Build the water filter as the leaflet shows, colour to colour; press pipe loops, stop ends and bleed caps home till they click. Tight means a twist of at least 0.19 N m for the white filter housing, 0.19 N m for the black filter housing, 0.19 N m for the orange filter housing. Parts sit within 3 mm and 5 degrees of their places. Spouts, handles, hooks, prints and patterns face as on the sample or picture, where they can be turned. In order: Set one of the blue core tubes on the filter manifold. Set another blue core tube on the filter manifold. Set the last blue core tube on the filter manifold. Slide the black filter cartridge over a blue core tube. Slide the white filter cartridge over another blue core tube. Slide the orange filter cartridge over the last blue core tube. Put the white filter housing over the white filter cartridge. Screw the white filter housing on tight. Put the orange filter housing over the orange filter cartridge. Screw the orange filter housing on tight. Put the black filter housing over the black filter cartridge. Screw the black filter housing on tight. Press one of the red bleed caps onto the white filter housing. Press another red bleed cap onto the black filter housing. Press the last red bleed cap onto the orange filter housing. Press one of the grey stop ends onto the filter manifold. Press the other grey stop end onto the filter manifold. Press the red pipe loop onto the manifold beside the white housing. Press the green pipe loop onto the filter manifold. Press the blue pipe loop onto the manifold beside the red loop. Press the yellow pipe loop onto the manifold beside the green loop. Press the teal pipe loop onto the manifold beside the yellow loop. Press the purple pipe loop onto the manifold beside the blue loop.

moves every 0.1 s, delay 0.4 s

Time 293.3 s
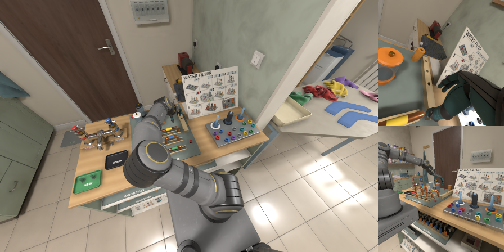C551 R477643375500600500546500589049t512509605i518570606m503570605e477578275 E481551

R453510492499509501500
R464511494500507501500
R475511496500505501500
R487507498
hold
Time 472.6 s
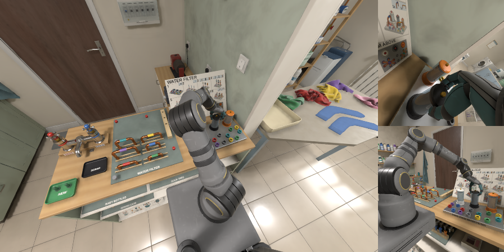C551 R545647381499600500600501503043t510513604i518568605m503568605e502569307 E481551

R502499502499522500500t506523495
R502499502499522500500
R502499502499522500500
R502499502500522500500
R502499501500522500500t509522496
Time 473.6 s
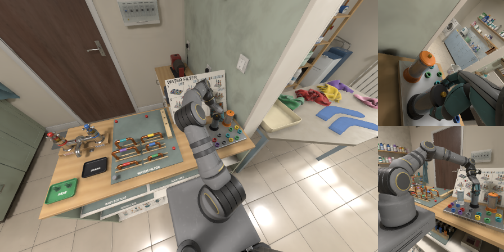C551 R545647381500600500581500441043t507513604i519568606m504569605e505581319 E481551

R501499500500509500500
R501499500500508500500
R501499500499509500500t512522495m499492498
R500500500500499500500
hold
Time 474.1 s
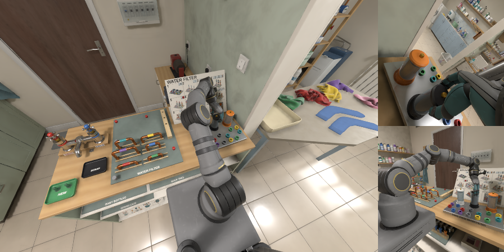C551 R545647381499600500564501423042t509514604i518568605m504569605e509586324 E481551

hold
hold
hold
Rt509518497i498490499m500493499
R501499500t503507500i499496500m500497500
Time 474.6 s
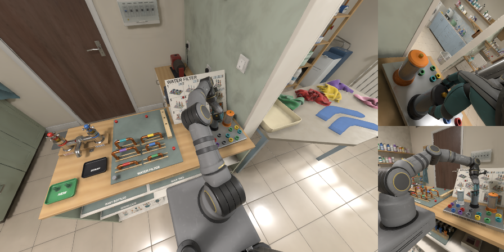C551 R545647381500600500563500422042t511514604i518568605m503569605e509586325 E481551

Rt500499500i500501500m500501500
Rt500499500i500501500m500501500
Rt501499500i500502500m500502500
Rt501498500i500502500m500502500
Rt501494500i500505500m500505500
Rt502490500i500508500m500507500
Rt502492500i499505500m500505500
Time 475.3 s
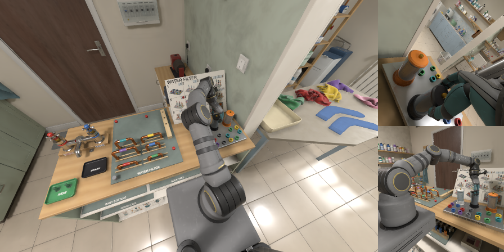C551 R545647381500600500563500422046t510512605i518570606m503571605e509586325 E481551

Ri499502500m500501500
hold
hold
R500499500
hold
R500498500
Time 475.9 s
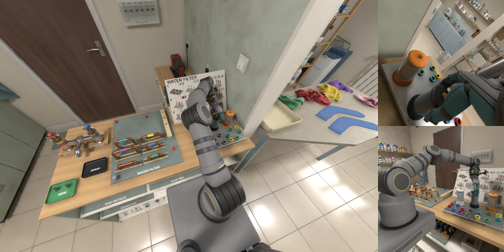C551 R545647381500600500562500422062t512502605i518577606m503577605e510586325 E481551

R500493500
R500485500
R500479500
R501477500
R501484500
R501492500
hold
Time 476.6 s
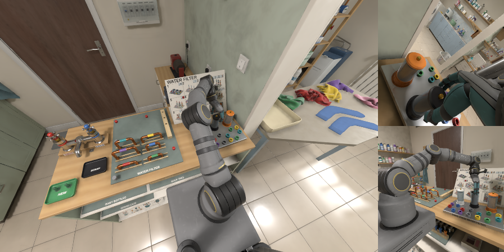C551 R545642381500600500562500422062t512502605i518577606m503577605e510585324 E481551

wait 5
R501500499
hold
hold
hold
R499496495500497500500t500501500m500498500
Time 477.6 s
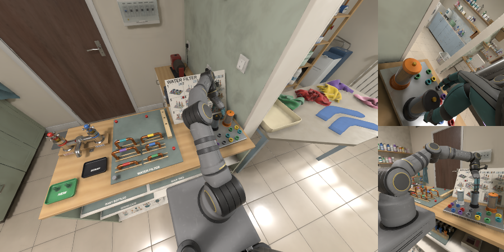C551 R545638381500600500562500422062t512502605i518577606m503577605e511584324 E481551

R499495488500492500500t500507500i500494500m500492500
R497498478500487500500t500511500i500490500m500488500
R497506471500484500500t500511500i500490500m500488500
R496513466500482500500t500510500i500490500m500495500
R496517466500480500500t500503500i500495500m500496500
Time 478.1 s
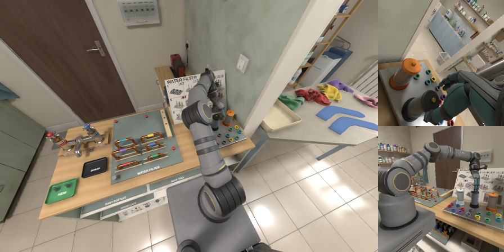C551 R545638380500600500564500423061t513503605i518577606m503576605e510583323 E481551

R496519466499480500500t500503500i500496500
R497521468499480500500i500497499
R497523469499481499500t501509498i500493498m500496499
R497524471500481499500t500502500i500498500m500499500
R497524475500483500500i500501500
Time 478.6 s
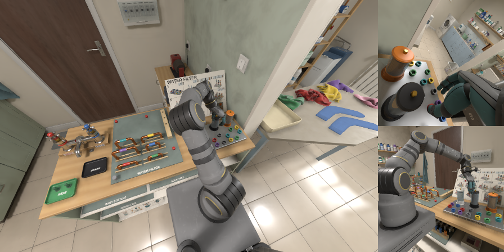C551 R543643365499600501584501446035t513515605i517563606m503563605e501568306 E481551

R498522479500485500500i500503501
R499519486499488500500t500498500m500501500
R499515492500491500500
R500509497500495500500
hold
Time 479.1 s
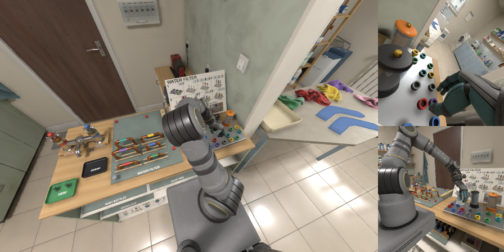C551 R542653353500600500595500470030t513518605i517560605m503561605e500562296 E481551

hold
hold
B500503500
B500512500
B500525500
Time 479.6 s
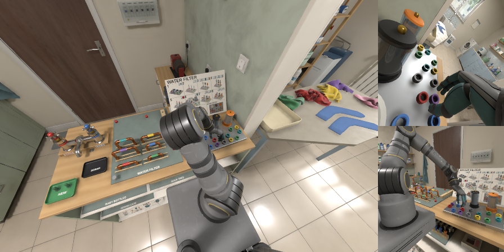C551 R542658350500600500598500481032t513517604i518562605m503562605e499562293 E481551

B500539499
B499550499
B499559499
B499564499
B500566499
B500564499
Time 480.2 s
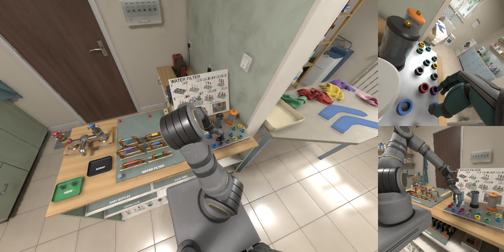C551 R541658350500600500598500480032t513517604i518562605m503562605e499562293 E481551

B500560499
B499553499
B499543500
B500530500
B500516500
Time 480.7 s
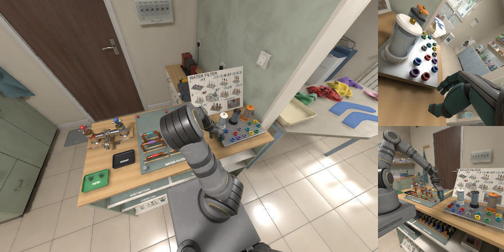C551 R542658350500600500598500480032t513517604i518562605m503562605e500562294 E481551

hold
hold
hold
hold
hold
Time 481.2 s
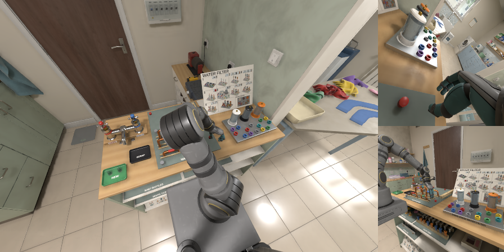C551 R542658350500600500598500480032t513517604i518562605m503562605e501562294 E481551

hold
hold
R498505508500499500500
R495510516500498500500
R493515524
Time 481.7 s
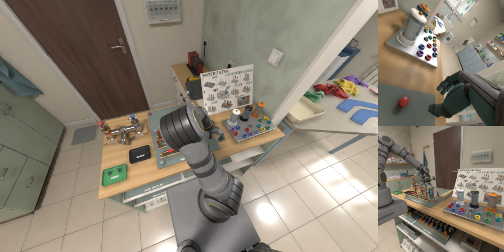C551 R542658350500600500598500480032t513517604i518562605m503562605e499562294 E481551

R493516525
R494515523
R495511518
R497506510
hold
hold
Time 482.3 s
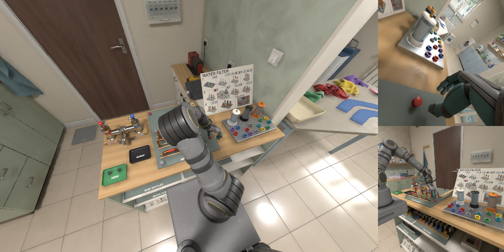C551 R539662357500600500598500482032t513517604i518562605m503562605e497567300 E481551

R500500500
hold
R500501501
R499505501
R498510501
R498512500
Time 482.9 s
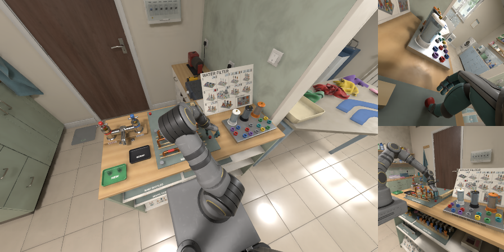C551 R538665362500600500598500482032t513517604i518562605m503562605e495571303 E481551

R499512500
R500508500
hold
hold
hold
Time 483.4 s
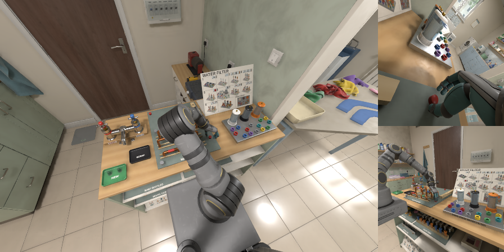C551 R537669362500600500598500482032t513517604i518562605m503562605e494573305 E481551

Rt500505500i500494500m500495500
hold
Rt500505500i500494500m500495500
Rt500505500i500494500m500495500
Rt500504500i500494500m500495500
Rt500504500i500494500m500495500
Rt500502500m500495500
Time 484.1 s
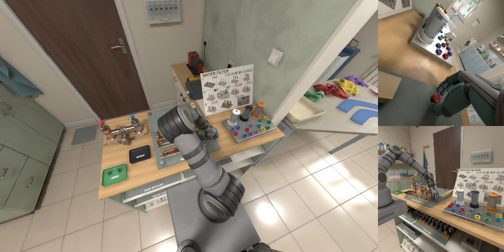C551 R537670362500600500598500482024t513521604i517557606m503558605e494574305 E481551

R500500501t500499500i500499499m500495500
Rm500495500
Rt500503499i500497499m500500499
Rt501509498i500494499m500500499
Rt501512497i500493498m500500499
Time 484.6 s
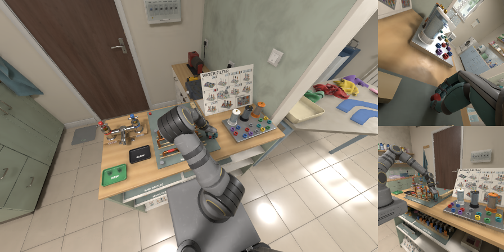C551 R537670362500600500598500482015t513524605i518551606m503551605e494574305 E481551

Rt501510498m500498499
hold
hold
R501499500
hold
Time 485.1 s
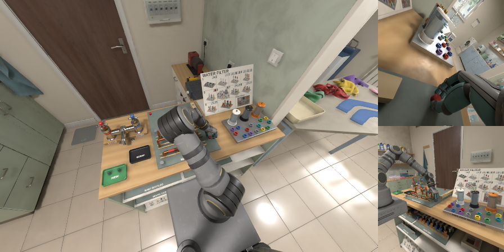C551 R537670362500600500598500482013t513525604i518550605m503550605e494574305 E481551

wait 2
R500498500
R501493501500498500500
R503485503500496500500
R509478507500491500500
R517472512499485500500
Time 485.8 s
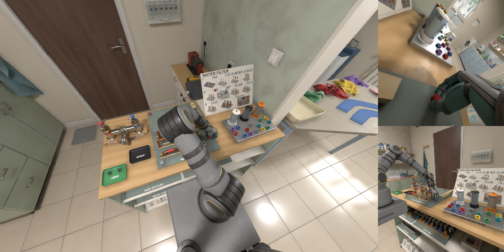C551 R537670362500600500598500482012t513525605i518550605m503550605e494574305 E481551

R524470517499481500500
R528470520500479500500
R529472521500479500500
R530473522501478500500
R530474522501478500500
